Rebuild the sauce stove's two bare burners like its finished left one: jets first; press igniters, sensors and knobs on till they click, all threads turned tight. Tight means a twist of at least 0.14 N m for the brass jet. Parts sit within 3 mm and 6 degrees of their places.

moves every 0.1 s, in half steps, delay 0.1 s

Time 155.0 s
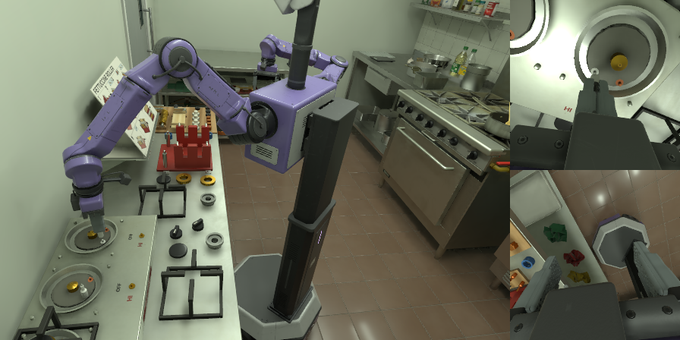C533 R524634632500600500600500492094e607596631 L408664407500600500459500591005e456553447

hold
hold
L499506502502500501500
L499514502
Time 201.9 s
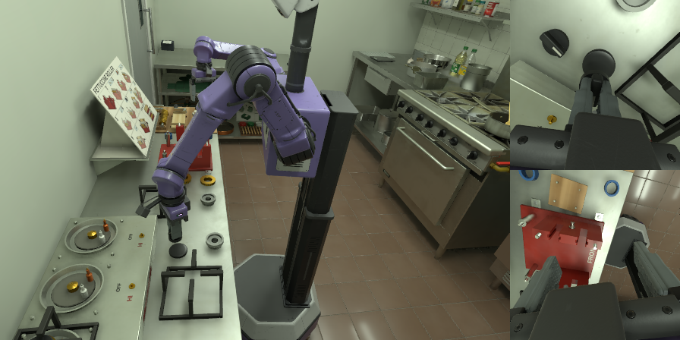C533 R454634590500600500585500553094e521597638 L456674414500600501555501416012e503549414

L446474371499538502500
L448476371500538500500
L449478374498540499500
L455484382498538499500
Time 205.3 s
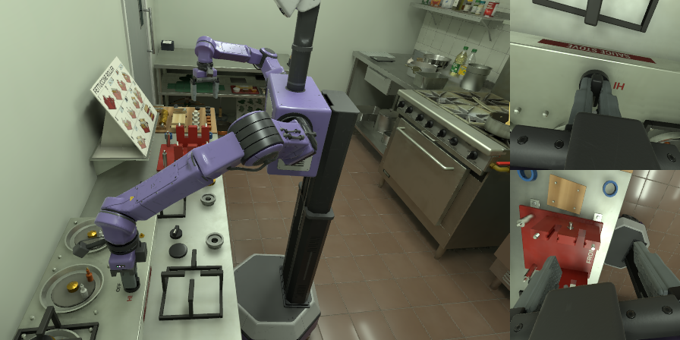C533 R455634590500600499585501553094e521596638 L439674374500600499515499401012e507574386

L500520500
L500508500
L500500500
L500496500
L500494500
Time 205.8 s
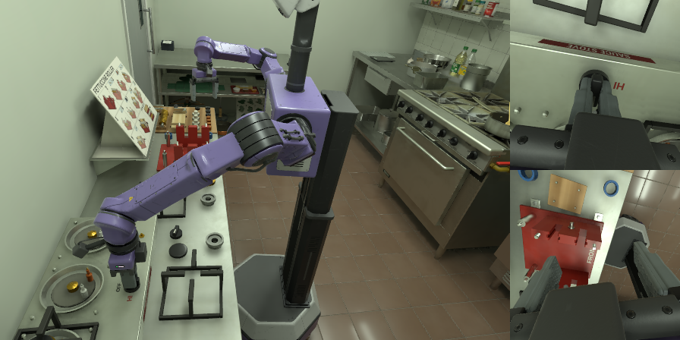C533 R454634590500600500585500553094e521597638 L439674374500600500515499401012e507573386

hold
hold
hold
L499494502500500500516
hold
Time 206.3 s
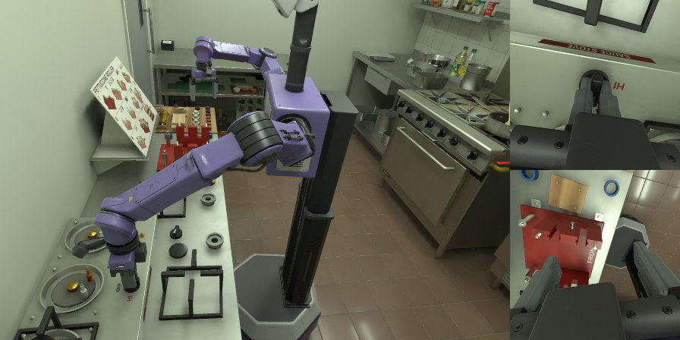C533 R454634590500600500585500553094e521596638 L439674374500600500515500401012e508573386

hold
hold
hold
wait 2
L500478500
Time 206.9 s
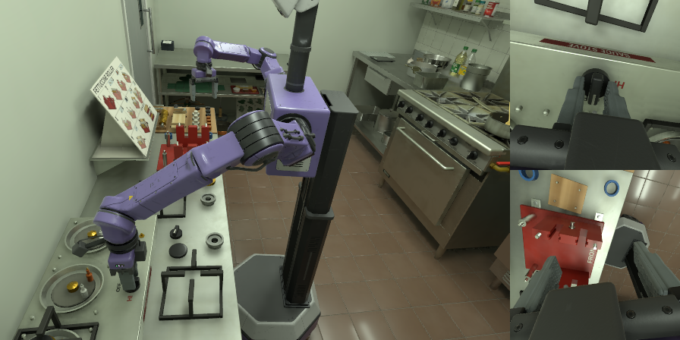C533 R454634590500600500585500553094e521596638 L439674374500600500515500401028e508572386

L502458505500496500500
L506446528500488500500
L514452554500478500500
L516470566500466500500
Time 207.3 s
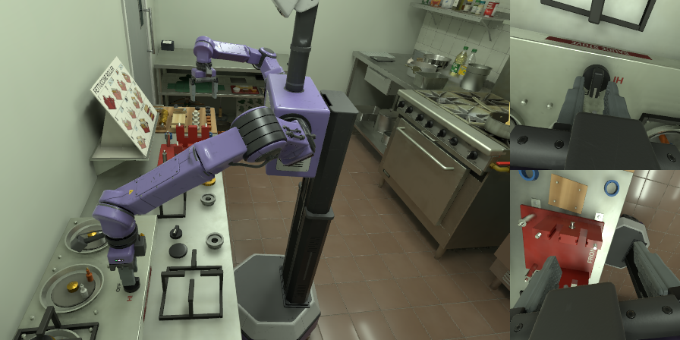C533 R454634589500600500585500553094e521596638 L439669375500600500517500402028e510570387

L515486563500458500500
L512502558500452500500
L512508558500452500500
L515514563500452500500
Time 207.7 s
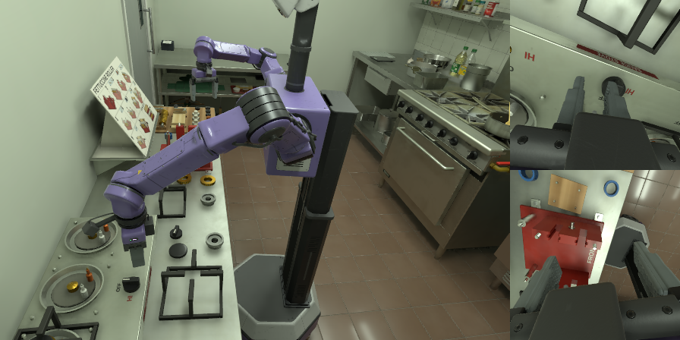C533 R454634590500600500585500553094e521596638 L441665385500600499538500408028e510562392

L517516568500452500500
L517518575502452501500
L517520579502450501500
L518522582502452501500
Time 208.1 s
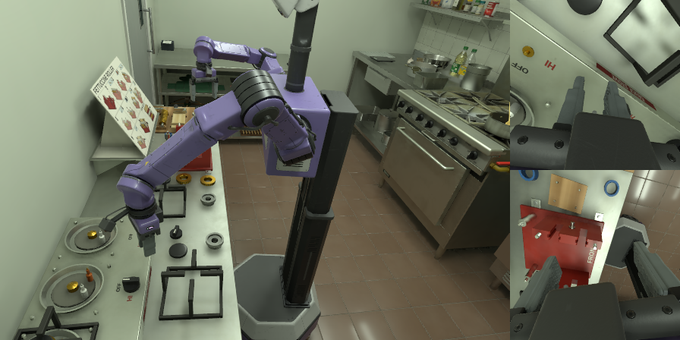C533 R454634590500600500585500553094e521596638 L444668398500600499565500424028e506555402

L520524582501452498500
L518524582501452498500
L517524579500452500500
L517522575500452500500
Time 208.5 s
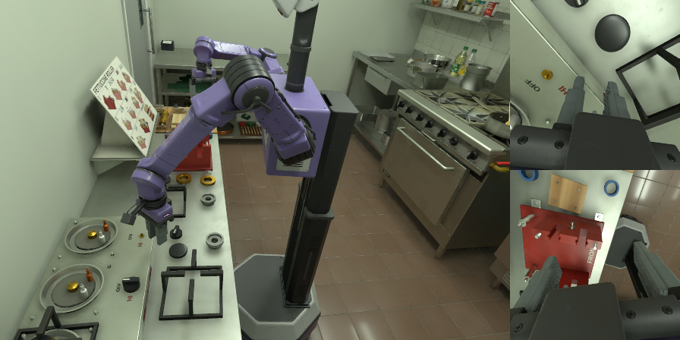C533 R454634590500600500585500553094e521596638 L447671410500600500582500442028e501552410

L517522568500452500500
L515520561502452501500
L512520558502452501500
L512524558502456501500
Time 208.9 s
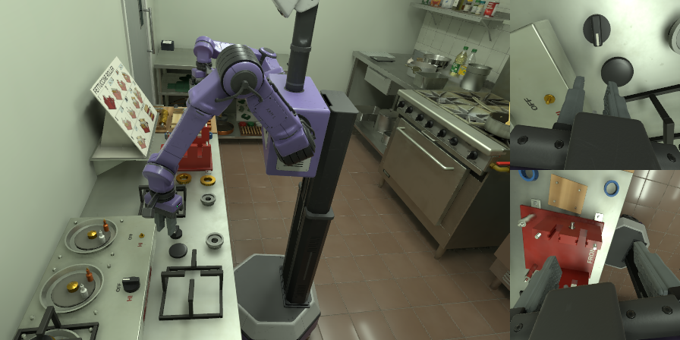C533 R454634590500600500585500553094e521596638 L450675423500600500596500471028e496550423

L513530561500464500500
L514534554500474500500
L511534545500484500500
L506526528
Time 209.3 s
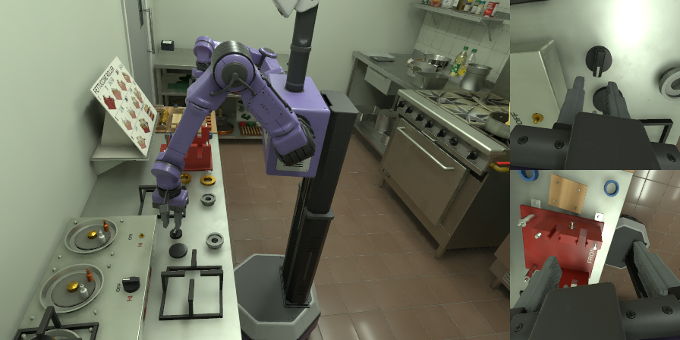C533 R454634590500600500585500553094e521596638 L452679432500600500599500489028e492551430

hold
hold
hold
hold
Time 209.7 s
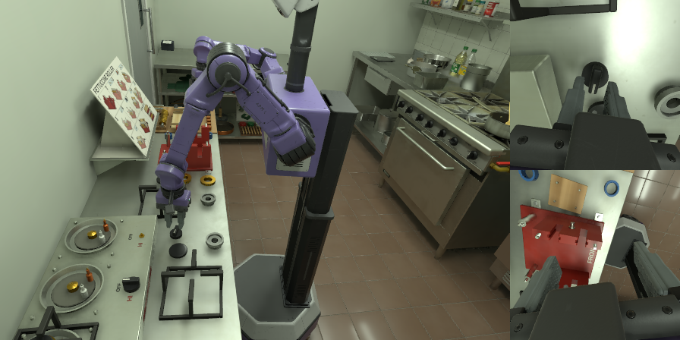C533 R454634590500600500585500553094e521596638 L453683435500600500600500493028e490552433

hold
L500514500
L500528500500502500500
L501540498
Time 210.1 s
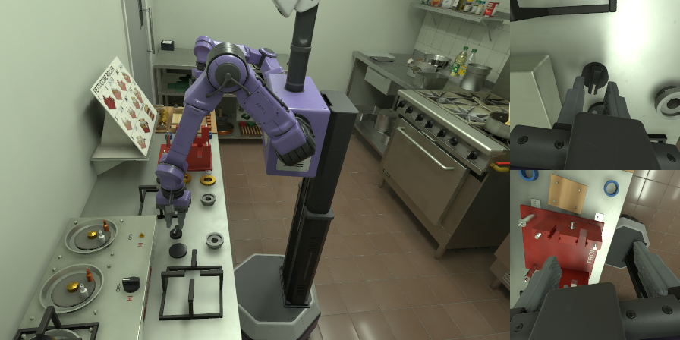C533 R454634590500600500585500553094e521596638 L453684435500600500600500493028e489552432

L498538499500502500500
L500526500
hold
hold
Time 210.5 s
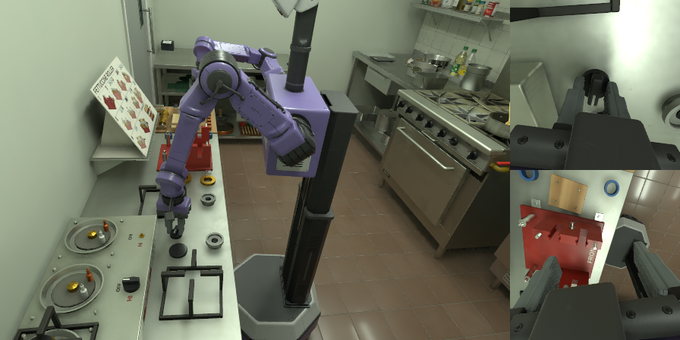C533 R454634590500600500585500553094e521596638 L453690435500600500600500492028e485557433

hold
L501500498500500500472
hold
hold
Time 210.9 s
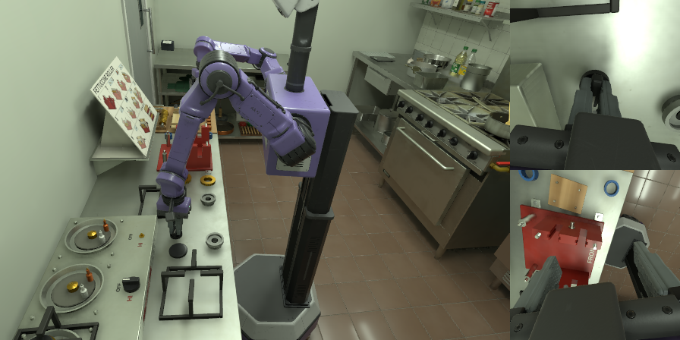C533 R454634590500600500585500553094e521596638 L453690435500600500600500492012e485557433

hold
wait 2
L500484500500506500500
L498464499500512500500
L492442493500524500500
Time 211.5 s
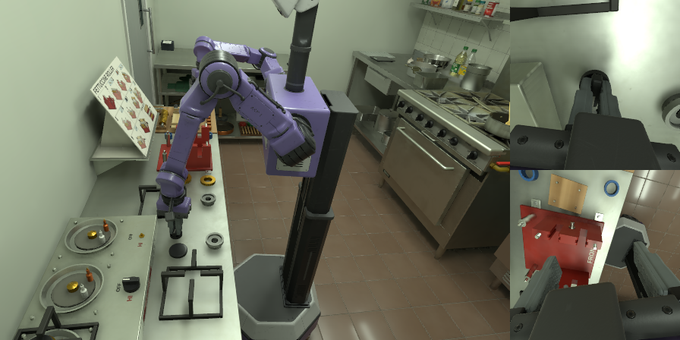C533 R454634590500600500585500553094e521596638 L453689435500600500600500490012e485557432

L487430489500534500500
L481434482500542500500
L477446481500546500500
L476462478501546498500
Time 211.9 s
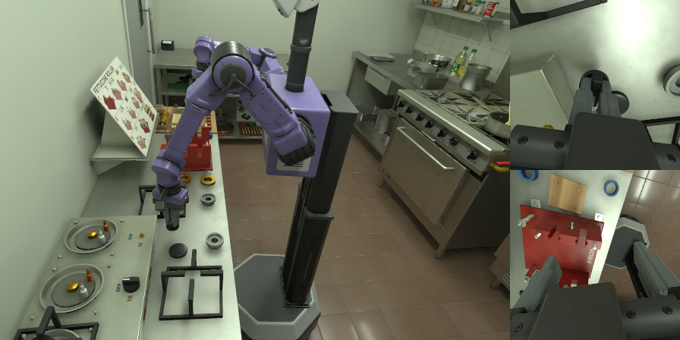C533 R454634590500600500585500553094e521596638 L451678433500600500596500471012e492551428

L476472478501548498500
L474476477500548500500
L474478477500548500500e512506468
L472478477499548502500
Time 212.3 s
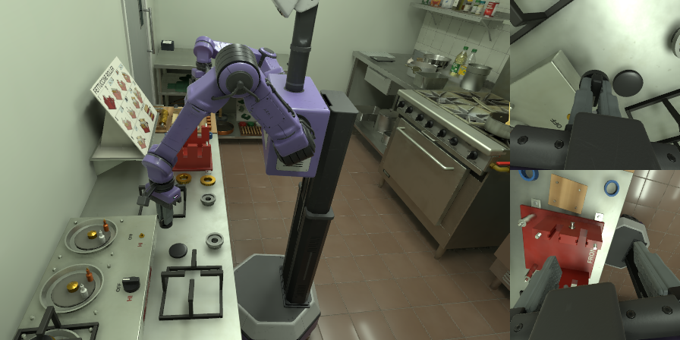C533 R454634590500600500585500553094e521596638 L447673429500600500584500446012e496551421

L473480475500548500500
L469482473500548500500
L470484472500548500500
L469488473500548500500
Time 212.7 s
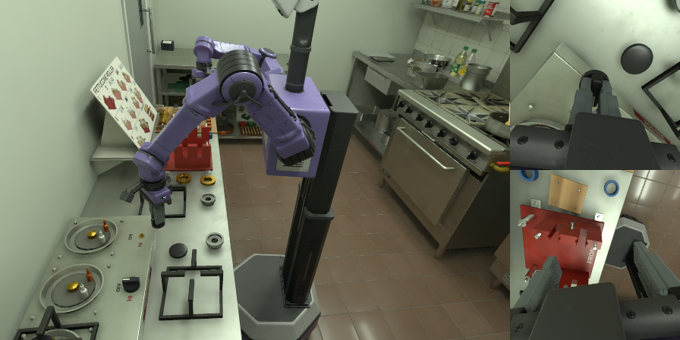C533 R454634590500600500585500553094e521597638 L442669425500600500566500425012e497552415

L473488475500548500500
L474490477500546500500
L475492480499546502500
L475494480499546502500
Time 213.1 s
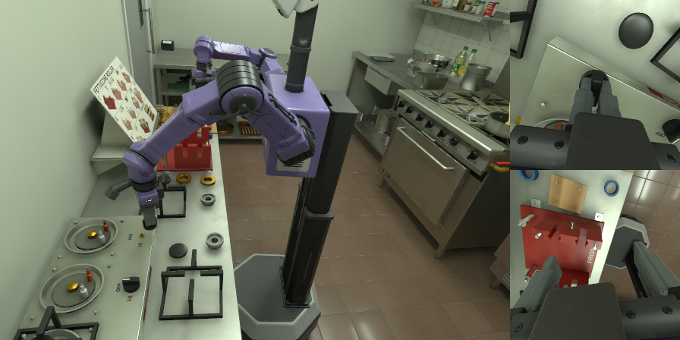C533 R454634590500600500585500553094e521597638 L437667421500600500540500408012e498557407

L476498478500544500500
L478506479500536500500
L479514481500526500500
L487514489
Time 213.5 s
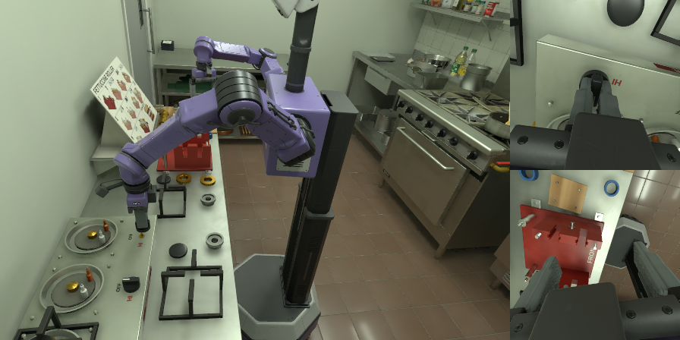C533 R454634590500600500585500553094e521597638 L433668418500600500520500402012e497560404

hold
hold
hold
L502506501
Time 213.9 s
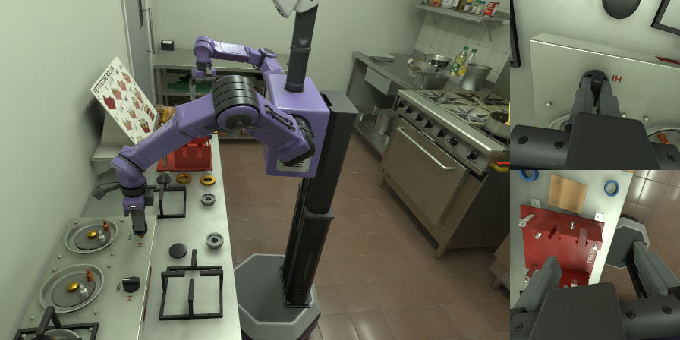C533 R454634590500600500585500553094e521597638 L432669417500600500516500401012e496562403

L502512501
L502518501
L500520500
L502520501502502501500
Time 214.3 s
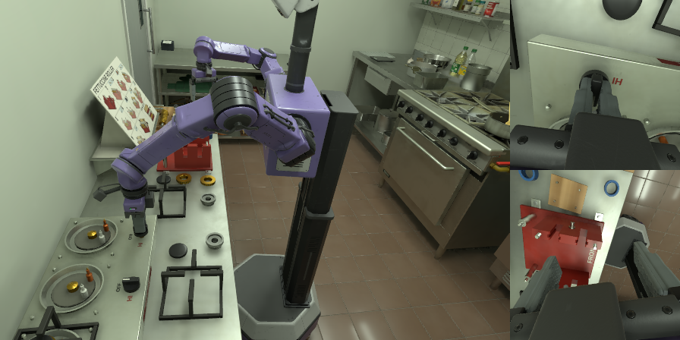C533 R454634590500600500585500553094e521597638 L432671417500600500516500401012e495563403

L502520501
L500514500
hold
hold
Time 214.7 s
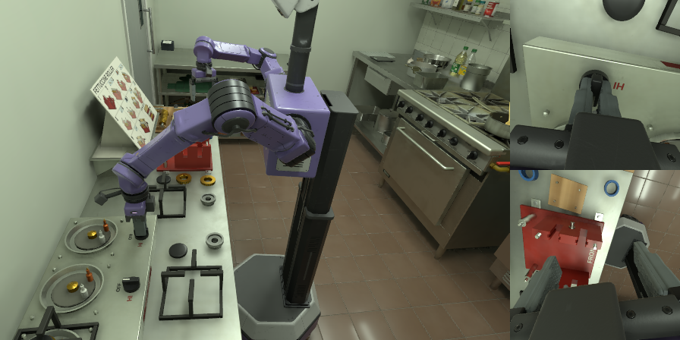C533 R454634590500600500585500553094e521597638 L432674417500600501515501401012e494564403

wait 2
L500510500
L500518500
L500526500
L500534500
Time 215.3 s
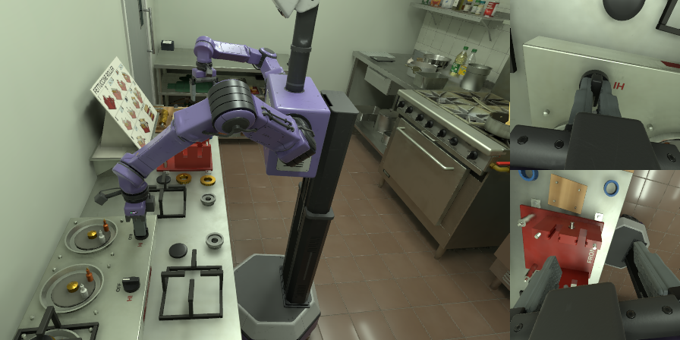C533 R455634590500600500585500553094e521597638 L432674417499600500515500401012e494564403

hold
hold
hold
L500520500
L500508500
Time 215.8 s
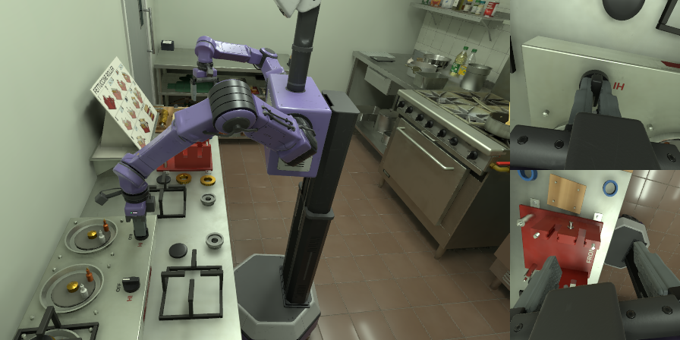C533 R455634590499600500585501553094e521597638 L432674417499600500515500401012e494565403

L500500500
L500494500
hold
hold
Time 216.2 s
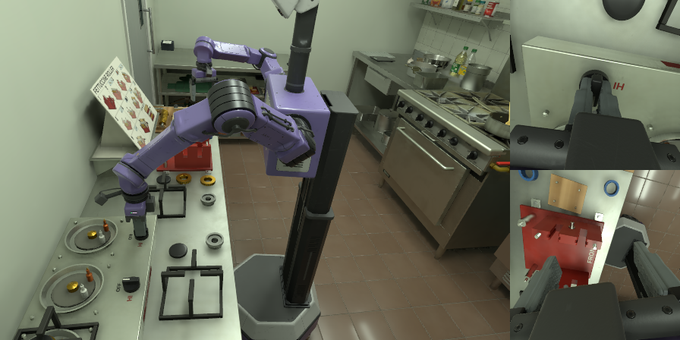C533 R454634590500600500585500553094e521597638 L432674417500600500515500401012e494564403

hold
L499494502500500500516
hold
hold
L502498501
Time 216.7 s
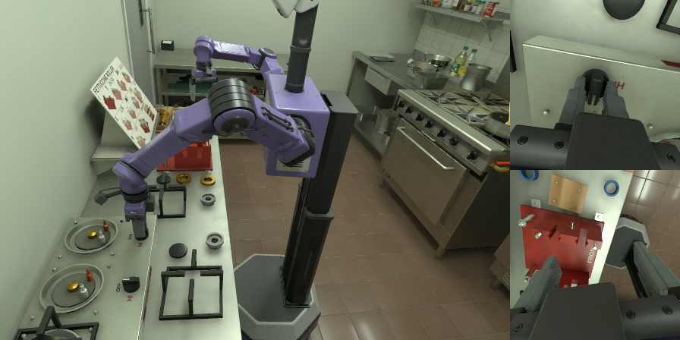C533 R454634590500600500585500553094e521597638 L432673417499600500515500401028e495564403

hold
hold
L502480501
L502460511
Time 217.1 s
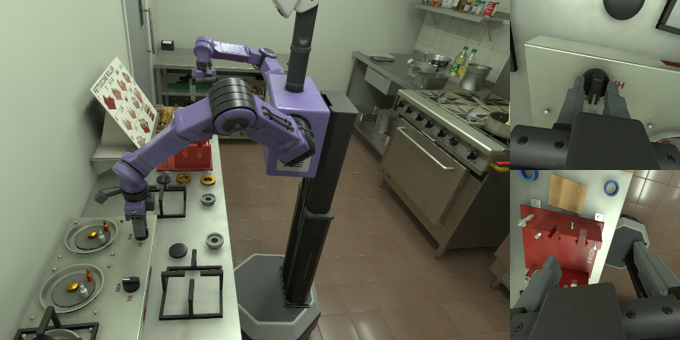C533 R454634590500600500585500553094e521597638 L432673417499600500515500401028e495563403

L506448545500502500500
L511452583500506500500
L516458615501508498500
L515458630500508500522
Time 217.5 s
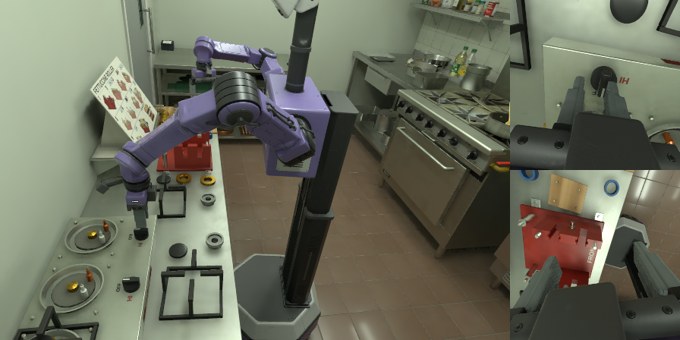C533 R454634589500600500585500553094e521597638 L433666423499600500514500401028e497559405

L517460635501508498500
L517460635500508500500
L519462631501510498500
L516464622500508500500
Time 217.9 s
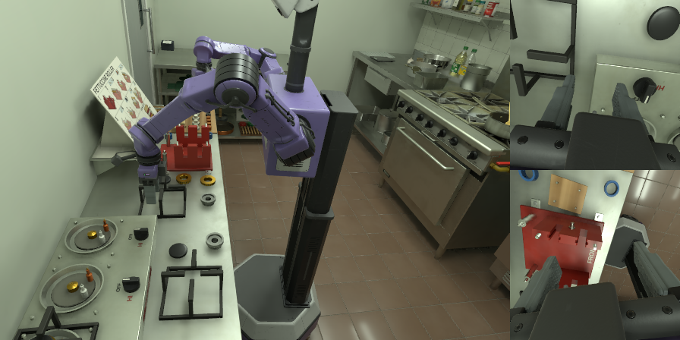C533 R454634590500600500585500553094e521597638 L436659445500600500510500400050e496553416

L514470599500508500500
L508478574
L505488543
L502494518
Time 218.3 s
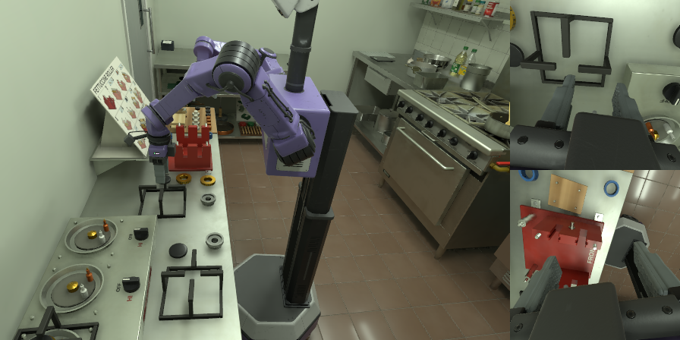C533 R454634590500600500585500553094e521597638 L438654463499600499505499400050e495550425

hold
hold
hold
hold
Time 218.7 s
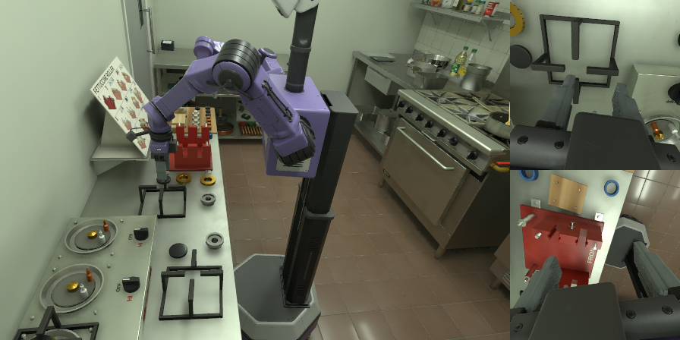C533 R454634590500600500585500553094e521597638 L438653465499600500505500400050e495550426

B500500498
B500500490
B500500478
L501500503 B500500465
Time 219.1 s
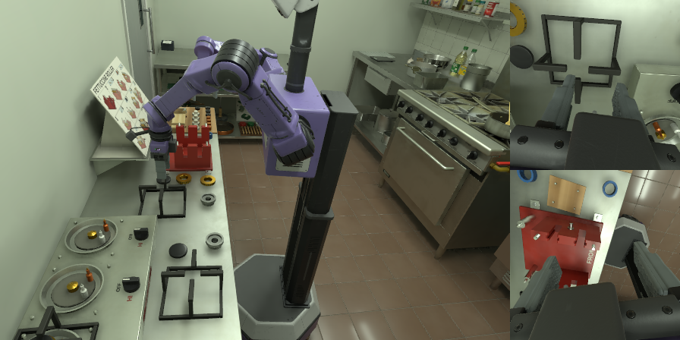C533 R456634592500600500586500551094e525597638 L437653467500600500502500400050e493550428

R502500505 B500500454
L500500504500502500500 B500500444
B500500435
L499500502 B500500428
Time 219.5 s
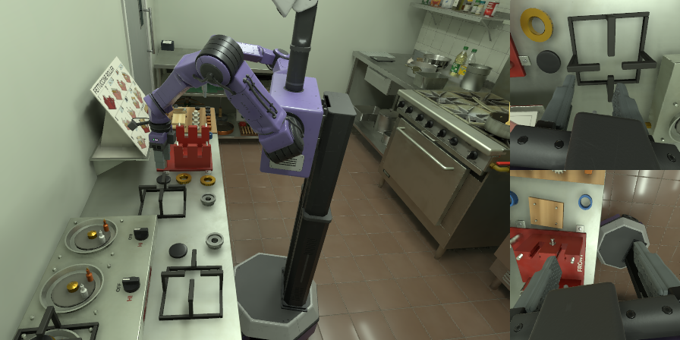C533 R468634604500600500592500539094e539597641 L434653483500600500489500401050e485550434

R503500499 B500500423
B500500420
B500500417
R502500501 B500500416
